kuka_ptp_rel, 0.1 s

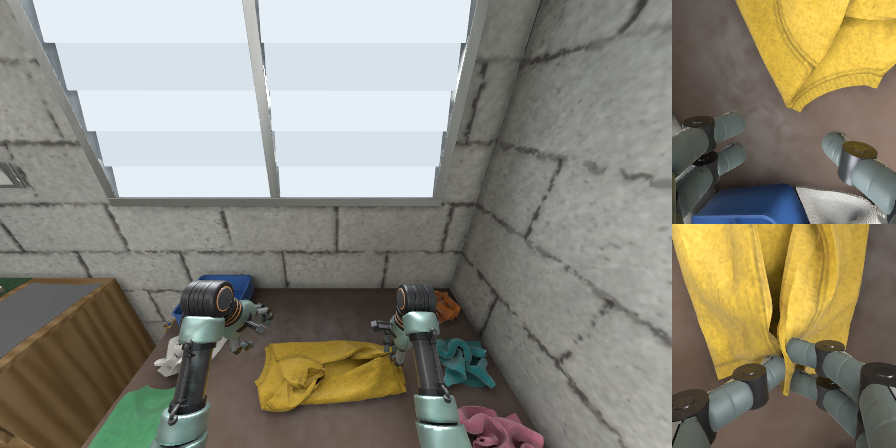R joints 24 -9 94 -3 -113 2, 538 -159 81, 7 10 -99, 100 0 7, 0, tips 0 -6 143, 12 8 145, -12 9 145. L joints 21 3 113 12 -111 -22, 549 217 160, 36 -15 -92, -81 44 -39, 50, tips 0 34 145, 12 -33 146, -12 -33 147. Torso joints 762. Base. Head 0 28. Camera 145 1 712, 88 0 -47, 0 -100 0

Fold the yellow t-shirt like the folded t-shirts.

L: GRIP(50.0)
